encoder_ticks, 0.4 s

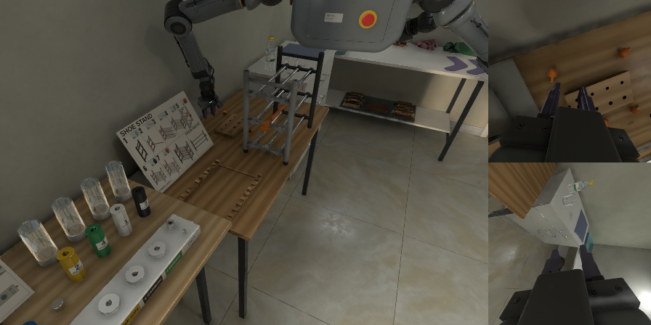R joints 2 55 -2 121 -48 -13 -28, 520 -253 468, 67 55 -50, 37 34 87, 40. L joints -28 74 -30 90 -14 -18 124, 244 562 102, 27 11 -96, 71 -70 12, 36. Torso joints 624. Base. Camera -1055 101 862, 77 16 -62, 21 -98 0
2076,2674,2027,3421,1502,1905,1729,40,1733,2885,1708,3076,1884,1839,3456,36,624,0,0,2048

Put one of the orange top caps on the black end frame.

2076,2674,2027,3421,1502,1905,1728,40,1841,2824,1684,2937,1745,1872,3368,36,624,0,0,2048
